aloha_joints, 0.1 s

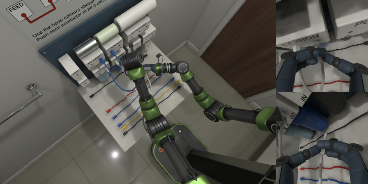R joints -3 14 101 73 -54 88, 706 -50 133, 73 43 -53, -4 -75 -66, 0, tips 0 -10 130, 12 -1 127, -12 14 131. L joints -16 49 76 26 -97 83, 783 10 198, 58 8 -81, -26 -92 -29, 0, tips 0 9 130, 12 1 128, -12 -15 132. Torso joints 557. Base. Camera 417 254 991, 20 -20 -96, -65 -76 2
[-0.272, 0.857, 1.333, 0.452, -1.699, 1.457, 0.00, 0.000, 0.009, 0.130, 0.012, 0.001, 0.128, -0.012, -0.015, 0.132, -0.050, 0.250, 1.756, 1.268, -0.950, 1.533, 0.00, 0.000, -0.010, 0.130, 0.012, -0.001, 0.127, -0.012, 0.014, 0.131, 0.557, 0.000, 0.000, 0.000]

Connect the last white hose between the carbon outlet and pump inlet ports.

[-0.269, 0.869, 1.311, 0.453, -1.689, 1.450, 0.00, 0.000, 0.004, 0.128, 0.012, 0.002, 0.127, -0.012, 0.000, 0.122, -0.050, 0.250, 1.756, 1.268, -0.950, 1.534, 0.00, 0.000, -0.005, 0.128, 0.012, -0.002, 0.127, -0.012, 0.000, 0.121, 0.557, 0.000, 0.000, 0.000]
